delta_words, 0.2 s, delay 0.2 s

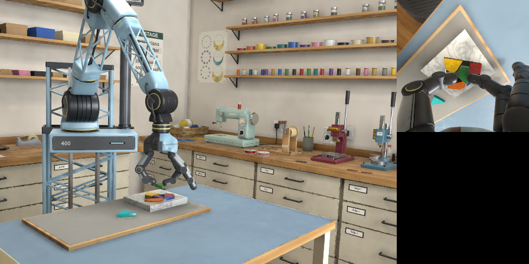R -118 321 1311, 0 100 0, 100 0 6, 19, tips 0 -24 158, 30 112 167, 0 19 160, -30 112 167. Camera 1254, 0 11 99, 100 -4 0

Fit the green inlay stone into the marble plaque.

R right 5 down 16 away 2 cw 2 close 15t500503499i500500500m500497499r500500500
